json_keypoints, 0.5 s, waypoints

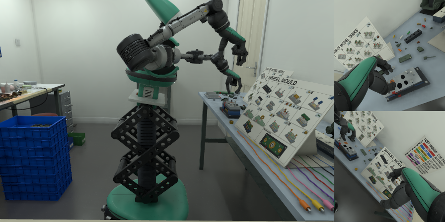R 331 -343 1126, 1 0 -100, 97 26 1, 68, tips 15 5 124, 23 88 125, 6 88 125, -10 40 66, -21 39 59. L 477 45 941, 1 -1 -100, -100 -5 -1, 30, tips 15 -24 124, 24 -69 126, 6 -69 125, -10 -41 62, -21 -39 56. Base. Camera 61 -1244 1164, 2 97 -26, 100 -2 2
{"right": {"points": [329.5, -343.4, 1245.8, 288.0, -354.9, 1125.4, 373.2, -331.8, 1126.1], "thumb": [15.0, 4.8, 124.5], "index": [23.4, 88.0, 125.5], "middle": [6.0, 88.1, 124.9], "ring": [-10.0, 40.3, 66.0], "little": [-20.9, 39.1, 59.3]}, "left": {"points": [475.7, 46.2, 1061.4, 452.6, 43.4, 941.1, 502.3, 45.7, 941.8], "thumb": [14.8, -24.4, 124.4], "index": [23.9, -69.2, 125.8], "middle": [6.0, -69.0, 125.2], "ring": [-10.1, -40.6, 62.0], "little": [-21.3, -38.8, 55.7]}, "base": [0.0, 0.0, 0.000]}

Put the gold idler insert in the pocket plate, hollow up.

{"right": {"points": [330.0, -344.6, 1245.2, 288.6, -355.9, 1124.9, 373.5, -332.9, 1125.6], "thumb": [15.0, 5.0, 124.5], "index": [23.3, 87.9, 125.5], "little": [-20.9, 38.7, 59.3]}, "left": {"points": [439.5, -68.4, 1034.6, 416.7, -73.0, 914.3, 465.4, -63.8, 914.9], "thumb": [14.6, -24.7, 124.5], "index": [23.9, -69.0, 125.8], "middle": [6.0, -68.4, 125.1], "ring": [-10.0, -40.6, 65.0], "little": [-21.3, -38.8, 57.7]}, "base": [0.0, -0.1, 0.000]}
